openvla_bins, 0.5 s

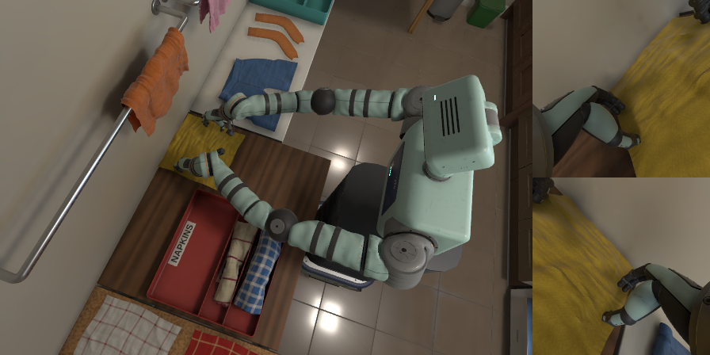R -201 -196 1145, -10 36 93, -93 -37 4, 49, tips 12 9 105, 18 70 105, 4 70 106. L -274 -22 1071, -10 37 92, 93 37 -5, 48, tips 13 -9 105, 18 -69 105, 4 -70 105. Base. Camera 1024, 8 -37 -92

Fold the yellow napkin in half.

127 127 128 128 128 128 155 128 128 128 128 128 128 128 128 128 126 127 128 128 129 129 154 128 128 128 128 128 128 128 128 128 128 128 128
